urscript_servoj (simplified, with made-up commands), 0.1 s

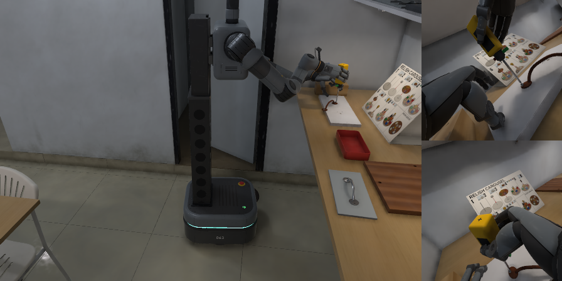R joints 46 5 -58 77 -24 -76 148, 672 116 188, 71 49 -50, 59 -81 5, 36, tips 21 18 124, 26 71 125, 6 70 124, -15 69 121. L joints 23 49 -44 76 -6 16 58, 679 205 58, 51 -39 -77, -62 46 -64, 70, tips 18 -3 121, 27 -89 125, 6 -89 125, -13 -40 66. Torso joints 678. Base. Camera -17 -1586 702, -2 88 -48, 100 2 -1
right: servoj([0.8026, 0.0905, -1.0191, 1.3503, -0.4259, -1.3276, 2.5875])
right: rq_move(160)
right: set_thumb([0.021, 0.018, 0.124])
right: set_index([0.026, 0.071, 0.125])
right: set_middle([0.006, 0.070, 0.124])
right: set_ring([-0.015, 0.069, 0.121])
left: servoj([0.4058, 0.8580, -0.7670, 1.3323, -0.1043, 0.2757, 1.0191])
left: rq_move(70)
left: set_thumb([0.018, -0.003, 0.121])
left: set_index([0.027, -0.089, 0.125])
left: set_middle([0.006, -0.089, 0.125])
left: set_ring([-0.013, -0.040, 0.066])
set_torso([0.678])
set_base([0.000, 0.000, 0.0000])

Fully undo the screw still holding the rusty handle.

right: servoj([0.8093, 0.0898, -1.0092, 1.3611, -0.4206, -1.3366, 2.5696])
right: rq_move(200)
right: set_thumb([0.021, 0.049, 0.116])
right: set_index([0.025, 0.054, 0.120])
right: set_middle([0.006, 0.063, 0.122])
right: set_ring([-0.015, 0.064, 0.119])
left: servoj([0.3997, 0.8437, -0.7633, 1.3161, -0.1033, 0.2828, 1.0063])
left: rq_move(37)
left: set_thumb([0.017, 0.010, 0.120])
set_base([0.000, 0.000, -0.0007])
